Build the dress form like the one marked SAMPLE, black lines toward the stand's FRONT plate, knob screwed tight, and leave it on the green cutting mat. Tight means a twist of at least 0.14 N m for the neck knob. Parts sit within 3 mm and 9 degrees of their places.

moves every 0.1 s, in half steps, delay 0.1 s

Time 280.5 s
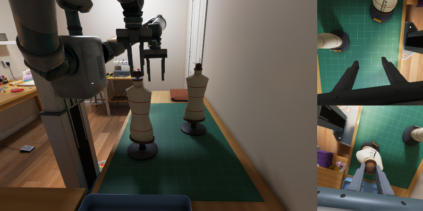C523 R477530412500600499600500498030e445444336 L496552477501600493401500488068e499469565

R499504504501656498500e459436548
R499504502501654498500e457434554
R499504502501654498500
R499504502501654498500e455434568
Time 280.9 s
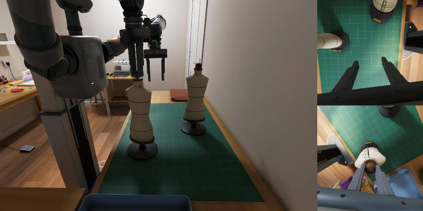C523 R477530412500600499566499425030e438434342 L496552477501600493401500488068e499469565

R499504502501656498500
R499504502501656498500
R499504502501652498500e469454562
R499504502501648498500e484472541
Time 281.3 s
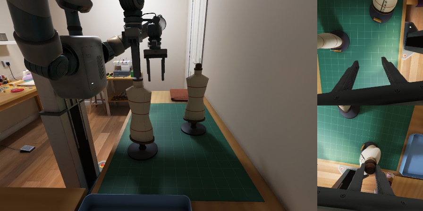C523 R477530412500600499488499401030e430424353 L496552477501600493401500488068e499469565

R499504502501644498500e496486522
R499504502502642499500e504498507
R499504502502640499500e506502500
R499504502502640499500e506502502
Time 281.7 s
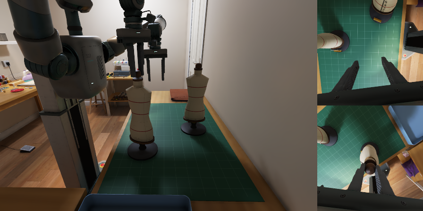C523 R477530412500600499422500438030e427420358 L496552477501600493401500488068e499469565

R499504502501642498500e495486526
R499504502501648498500
R499504502501630498500
R499504502501590498500
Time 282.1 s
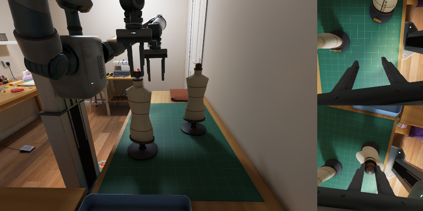C523 R477530412500600500400500510030e426418361 L496552477501600493401500488068e499469565

hold
hold
hold
hold
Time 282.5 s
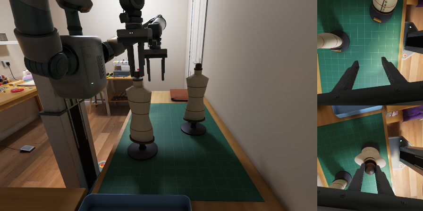C523 R477530412500600499407500537030e422415367 L496552477501600493401500488068e499469565

hold
R499502502500500500512
hold
R498502501
hold
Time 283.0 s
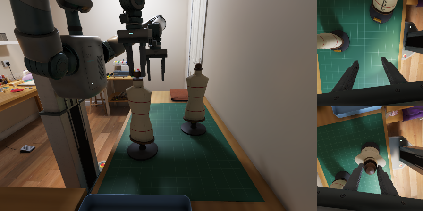C523 R477530412500600499407500538042e423415368 L496552477501600493401500488068e499469565

R496498501500480500500e518518466
R496500501500436500500e552560399
R498500499500392500500e590610343
R501500496502364501500e608642329
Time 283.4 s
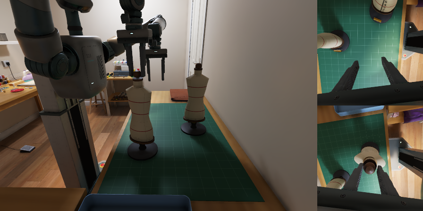C523 R477530413500600499404500528042e425417363 L496552477501600492401500488068e499469565

R504498493502354501500e596634363
R502496494501352498500
R498496499501350498500
R495496503500350500500
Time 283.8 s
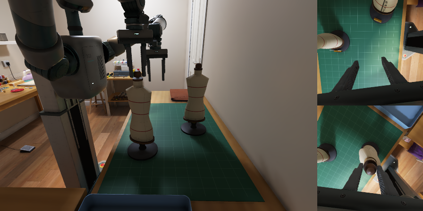C523 R477531412500600500412500453042e440437341 L496552477501600493401500488068e499469565

R497498503499348502500e547566466
R500500500499348502500
R500500500500348500500
R498500499500348500500e538558478
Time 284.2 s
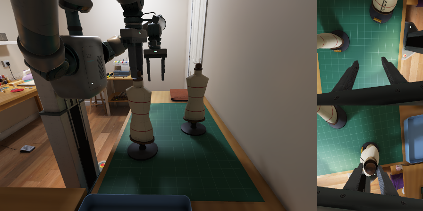C523 R477530412500600499474499403042e448447335 L496552477501600492401500488068e498469565

R498498501500346500500
R496498501500346500500e534552483
R498498501499346502500
R498500499499348502500
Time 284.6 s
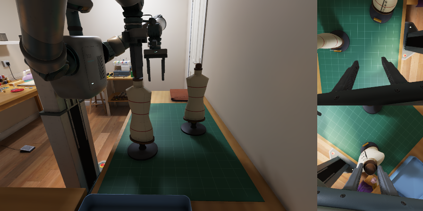C523 R477530412501600500563499422042e455458331 L496552477501600493401500488068e498469565

R498500499499350502500e536554492
R498500499500354500500
R498498501500356500500e524536497
R498498501500354500500
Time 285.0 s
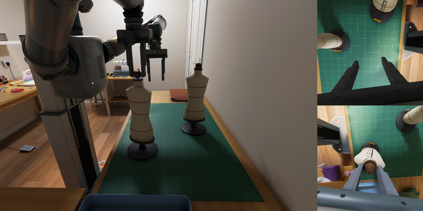C523 R477530412500600500600500493042e460466329 L496552477501600493401500488068e499469565

R498498501499350502500e527540500
R498500501499348502500
R498500501498348499500e530548503
R498498501500348500500
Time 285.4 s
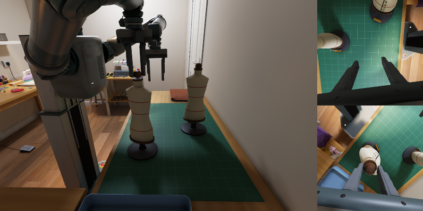C523 R477530412500600500580500560042e463471329 L496552477501600493401500488068e499469565

R498498501500360500500e528546504
R498498499500402500500
hold
hold
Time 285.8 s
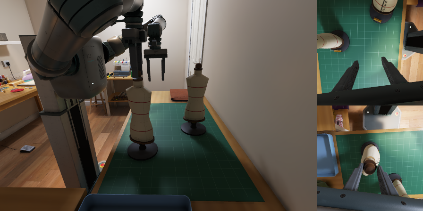C523 R477530412500600500514500599042e467478330 L496552477501600493401500488068e498469565

R496498501498494499460
R496500501498498499460
R498500501500500500490
R497498503500500500490
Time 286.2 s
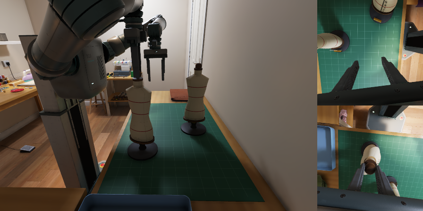C523 R477530412501600500509500600031e467478330 L496552477501600493401500488068e498469565

R497498503500514500490
R497500503500556500500
R497500503500600500500e482468497
R497500503500632500500
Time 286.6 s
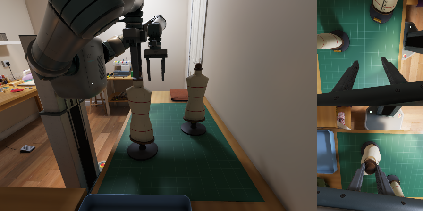C523 R477530412500600500531500595031e466476330 L496552477501600493401500488068e498469565

R497500503500646500500
R497500503500652500500e471452500
R497500503500654500500
R497500503501656498500e466448503
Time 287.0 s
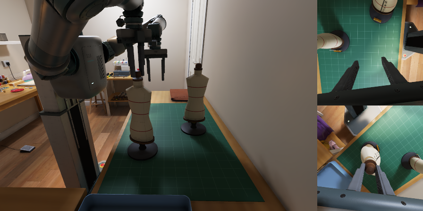C523 R477530412500600499584500554031e463471330 L496552477501600493401500488068e499469565

R499500504501656498500
R499500504501656498500e467448507
R499500504501654498500
R499500504501654498500e466448511
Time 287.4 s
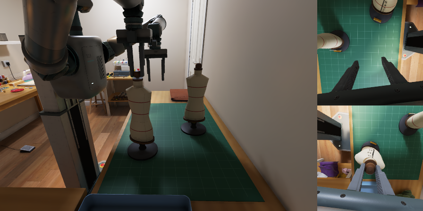C523 R477530412500600499596500473031e458463330 L496552477501600493401500488068e499469565

R499500504501654498500
R501500504501656498500e466446517
R501500504501656498500
R501500504501656498500
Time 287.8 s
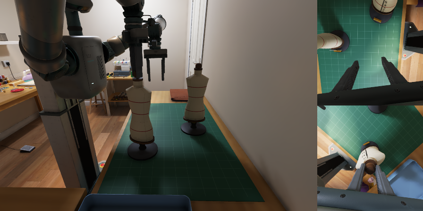C523 R477530412499600499545500411031e452454332 L496552477501600493401500488068e499469565

R501500502501656498500e463442527
R501500502499656498500
R501500502499656498500
R499500502499654498500e459438540
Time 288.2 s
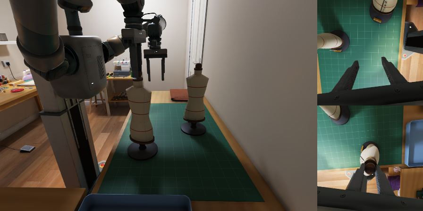C523 R477530412499600500464500407031e446446335 L496552477501600493401500488068e499469565

R499500502499654498500
R499500502499654498500
R499500502499656498500e456432558
R499500502501656498500
